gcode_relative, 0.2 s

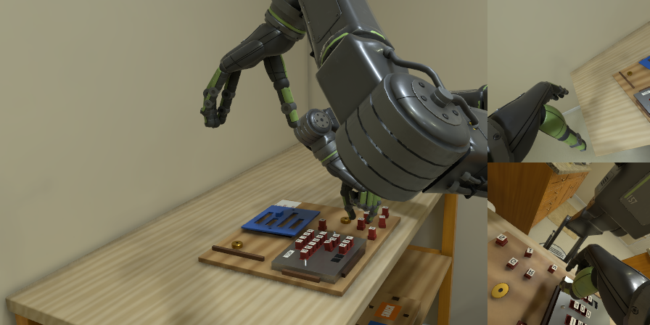R 366 -133 77, -1 0 -100, -99 10 1, 11, tips 15 28 124, 15 66 126, 7 43 69, -10 41 64, -22 39 56. L 442 253 369, 0 0 -100, -100 0 0, 96, tips 15 12 123, 21 -106 124, 4 -106 125, -13 -107 122, -28 -104 102. Base. Camera 147 936 515, 40 -87 -27, -91 -41 -5

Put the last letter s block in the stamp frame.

T1 G91 G1 X-9.1 Y-58.1 Z0.2 A-0.2 B-0.3 C1.8 S10.8
T1 M100 (middle) -0.9 -0.5 1.3
T1 M100 (ring) 0.0 -0.1 1.1
T1 M100 (little) 0.2 -0.3 1.3
T2 G91 G1 X0.0 Y-0.6 Z0.1
